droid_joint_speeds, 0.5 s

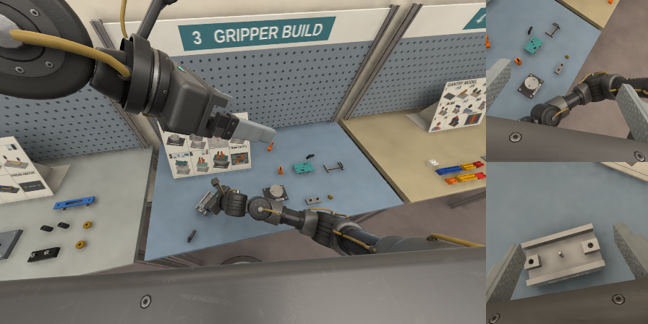R joints 25 9 -70 98 -9 -53 -142, 436 127 944, 48 58 -66, 77 -63 0, 92. L joints 138 29 -87 144 -42 -5 -13, 335 -17 1449, 32 -74 -59, -88 -47 12, 110. Torso joints 925. Base. Camera 124 -4 1611, 59 -4 -80, -6 -100 0

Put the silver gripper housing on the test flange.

[-0.01, -0.08, -0.06, -0.30, 0.03, 0.25, -0.11, 0.00, 0.00, 0.00, 0.00, 0.00, 0.00, 0.00, 0.00, 0.00, 0.000, 0.000, 0.000, 0.000]
